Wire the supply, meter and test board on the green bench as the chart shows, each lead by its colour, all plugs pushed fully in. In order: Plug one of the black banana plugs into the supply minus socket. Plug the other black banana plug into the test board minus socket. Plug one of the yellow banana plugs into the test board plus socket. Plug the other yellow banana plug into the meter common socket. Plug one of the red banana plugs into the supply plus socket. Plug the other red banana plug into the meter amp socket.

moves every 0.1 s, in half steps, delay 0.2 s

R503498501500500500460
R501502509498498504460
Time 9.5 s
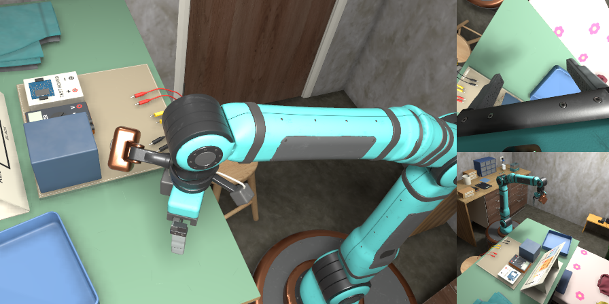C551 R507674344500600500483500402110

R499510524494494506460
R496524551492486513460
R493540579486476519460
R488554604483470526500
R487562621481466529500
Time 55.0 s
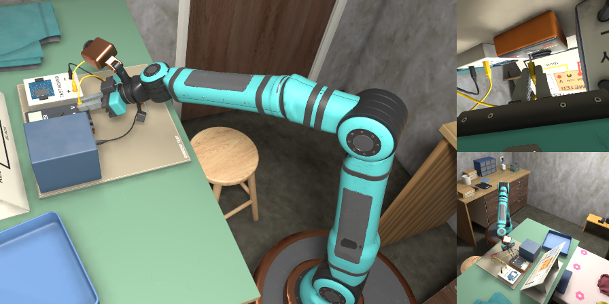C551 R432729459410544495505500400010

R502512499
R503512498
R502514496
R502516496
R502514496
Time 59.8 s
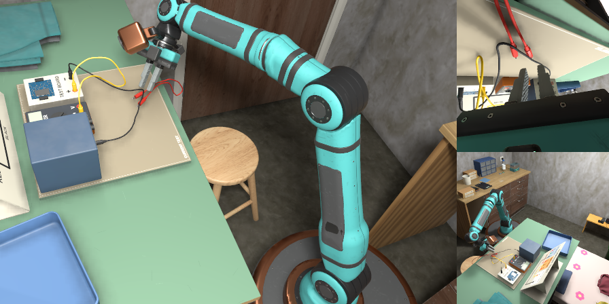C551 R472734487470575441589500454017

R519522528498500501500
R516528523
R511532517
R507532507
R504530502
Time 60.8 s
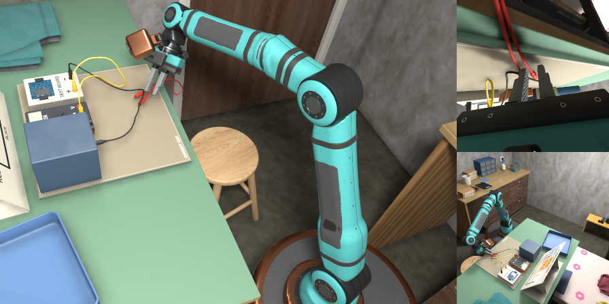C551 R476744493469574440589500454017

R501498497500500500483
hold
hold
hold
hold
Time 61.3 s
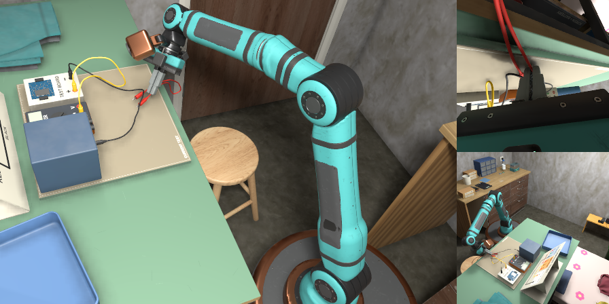C551 R476744493469574440589500454002

hold
hold
hold
hold
R507496496
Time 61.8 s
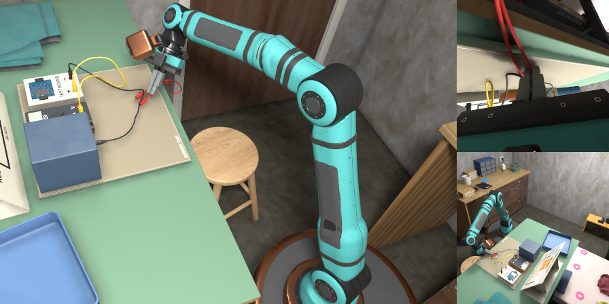C551 R476744493469574440589500454002

R512496497
R522496493
R529496493
R535496491
R538496492
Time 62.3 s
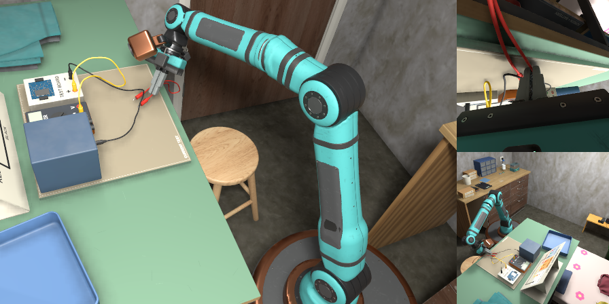C551 R478744492469574440589500454002

R533498492
R526498492
R517498496
R509500496500500500520
hold
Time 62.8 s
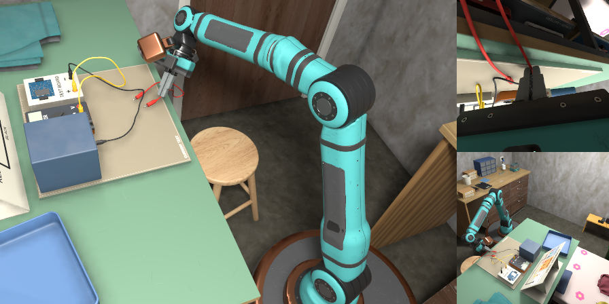C551 R484744491469574440589500454002

hold
hold
hold
hold
hold
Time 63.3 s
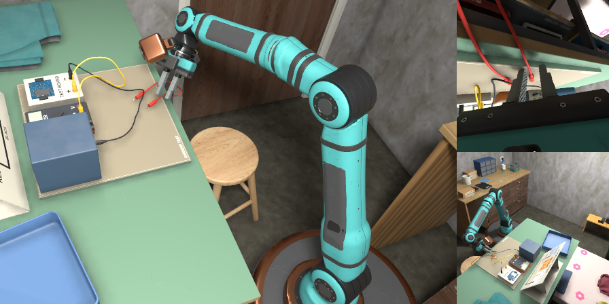C551 R485744491469574440589500454022

hold
R496494493500508500500
R491492487498516501500
R484492479497524502500
R481492474495524503500
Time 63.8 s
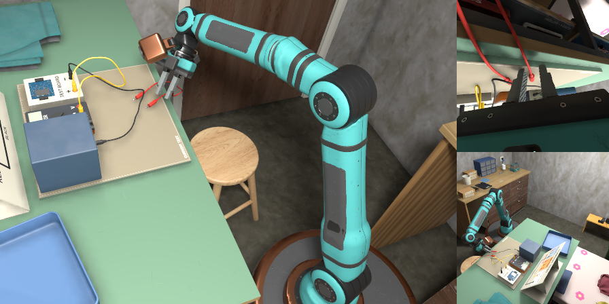C551 R484744491467574441587500451022

R478496471498520504500
R477498470498512504500
R482500473
R486500478
R492498484500502500500
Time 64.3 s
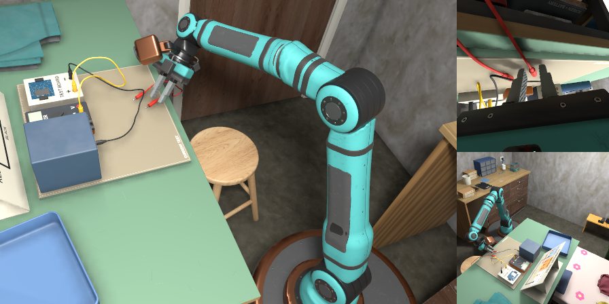C551 R479744485459572444580500441022

R495496489
R498496494
hold
hold
R502498499500500500478
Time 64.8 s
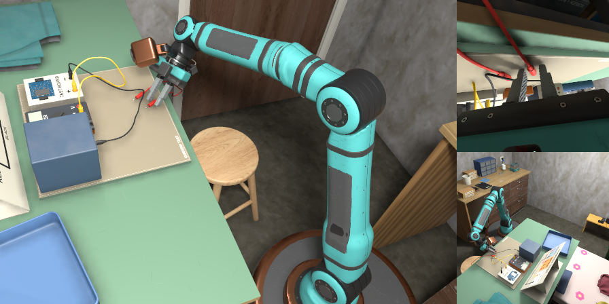C551 R478744483458572444580500440022

hold
hold
hold
hold
hold
R502492499
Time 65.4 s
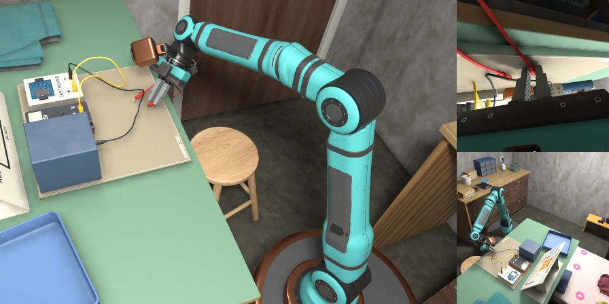C551 R478744483458572444580500440011

R504484499
R506466498
R506452491500504500500
R497448456502514499500
R488456417503526498500
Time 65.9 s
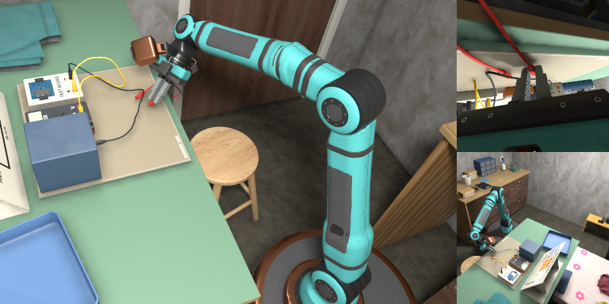C551 R478741484458572444580500440011

R477476379503534498500
R471492363504536499500
R468506358503536501500
R468512358501534502500
R469512357499534503500
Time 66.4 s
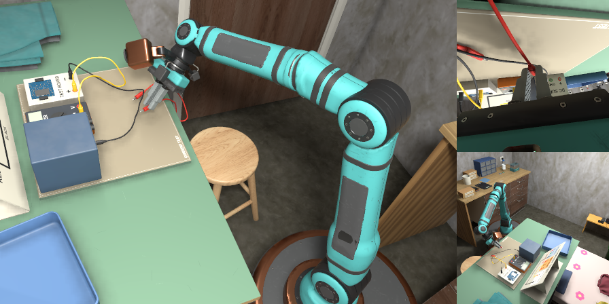C551 R475736464450573454567500426011

R467512356499532503500
R462510357499532503500
R455510364499530503500
R451508391499522503500
R451504422499514503500
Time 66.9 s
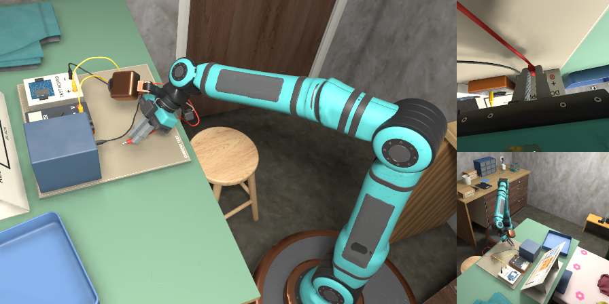C551 R467739435440573468547500412011

R462500458
R474498479
hold
hold
hold
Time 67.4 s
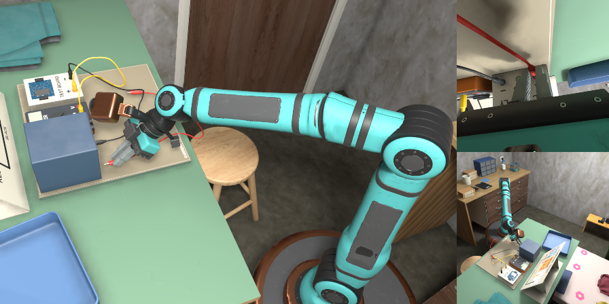C551 R459740422436572473540500408011

hold
hold
hold
hold
hold
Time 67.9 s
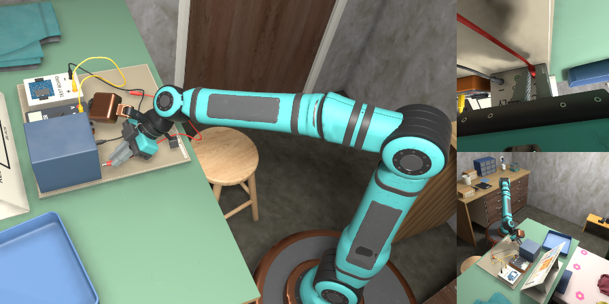C551 R459740422436572473540500408011

hold
hold
hold
hold
hold
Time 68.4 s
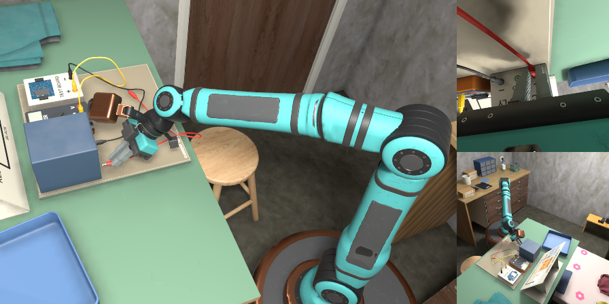C551 R459740422436572473540500408011

hold
hold
hold
R499498498
R493498497
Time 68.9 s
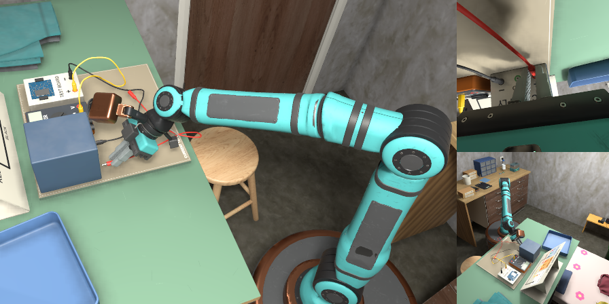C551 R459740422436572473540500408011

R491498497
R489498495
R491498494
R490498492
R488498493
R488496493
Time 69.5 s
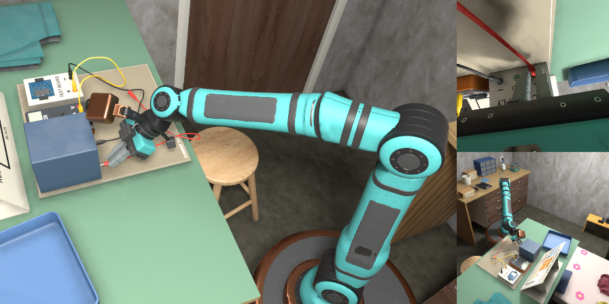C551 R457740421437572473540500408011

R486496493
R487496492
R486498493
R483498492
R480498492
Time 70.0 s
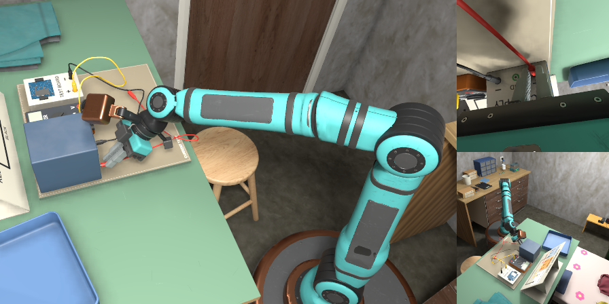C551 R455740420437573473540500408011

R483498492
R502498499
hold
hold
R502496499500500500500
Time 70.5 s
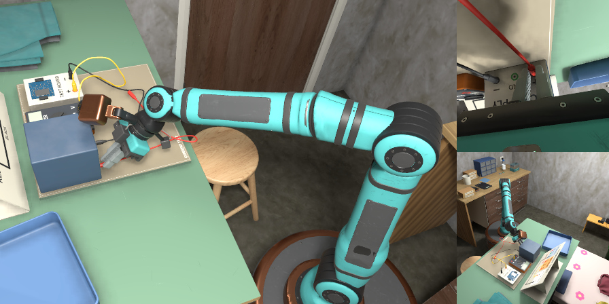C551 R454740420437573473540500408011

hold
hold
R502496499
R504496499
hold
R506496501
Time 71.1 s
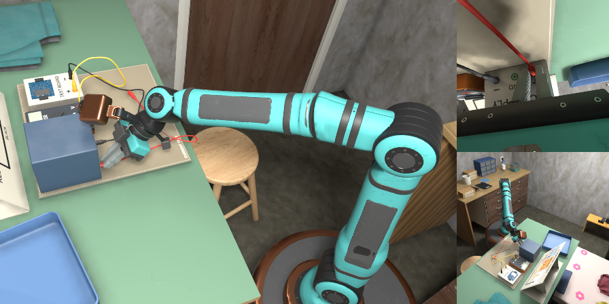C551 R454740420437573473540500408011

hold
hold
R502498499
hold
hold
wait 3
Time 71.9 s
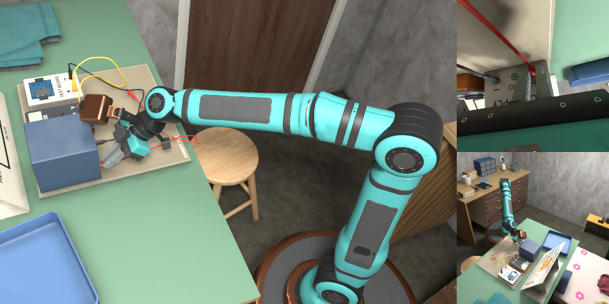C551 R454740420437572472540500408011

hold
hold
R502498499500500500511
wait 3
R503496501
R509490503
R517482508503500501500
R531468518509496499500
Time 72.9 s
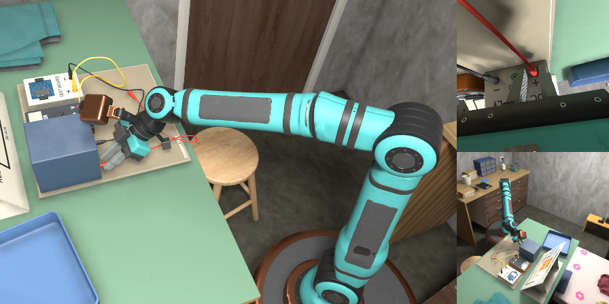C551 R454740420437572472540500408022

R538458532520488494500
R542454559543470486500
R536458587568450479500
R526470608580432476500
R516482617582422474500
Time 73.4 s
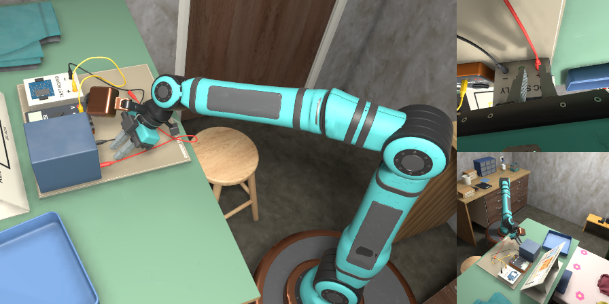C551 R461732429444581480553515416022

R507490625577414475500
R506494631574408477500
R505494636570404479500
R504494639568402479500
R504494639568402479500
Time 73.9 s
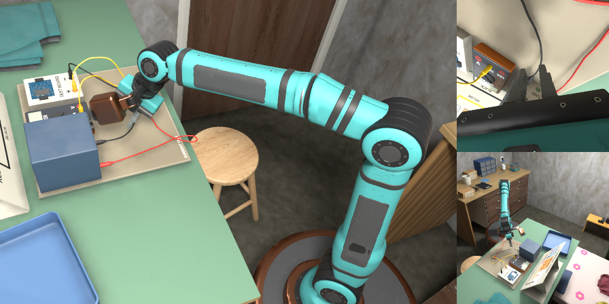C551 R463730455464593502591536479022

R502496636569406478500
R503502628568412476500
R502508611564424477500
R503520580549444479500
R502526547532466486500
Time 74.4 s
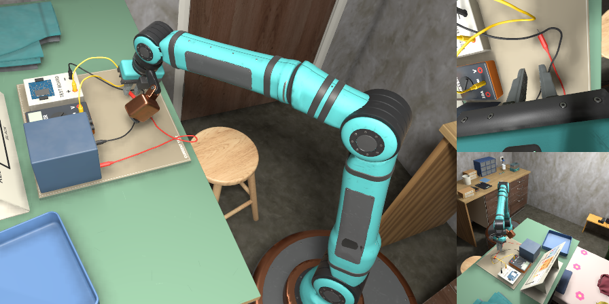C551 R463730482470592525584513553022

R502520521
hold
hold
hold
R501502497
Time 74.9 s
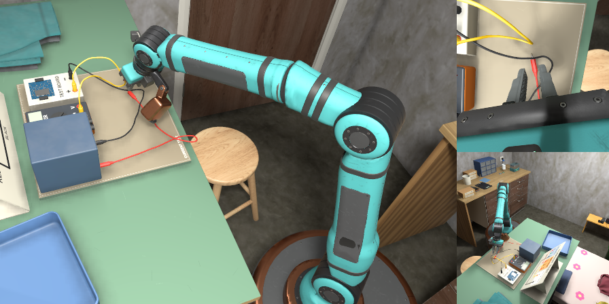C551 R463734489471590533575500566022

R498518501
R496538505500504500500
R494550506
R496548505
R497536502
R500522500
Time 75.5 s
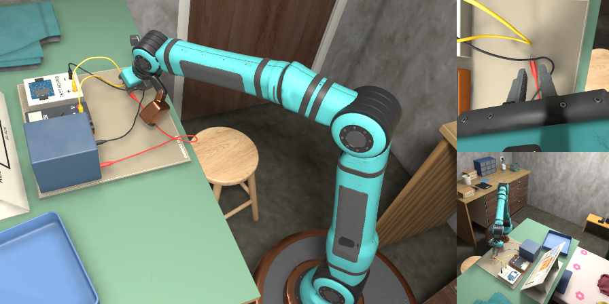C551 R462740490471590533576500565022

R500512500
hold
hold
hold
R502498499500500500478
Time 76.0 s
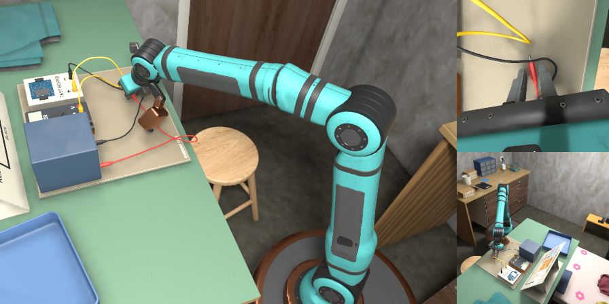C551 R462745490471590533576500565022

hold
hold
hold
R501498497
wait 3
R504494495
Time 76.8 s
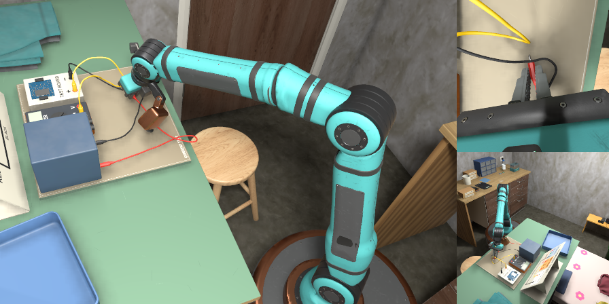C551 R462745490472590533576500565010

R507488488500502500500
R513472477496508505500
R516456463493516514500
R506448448479538533500
R492448441466558549500
R473456438452572561500
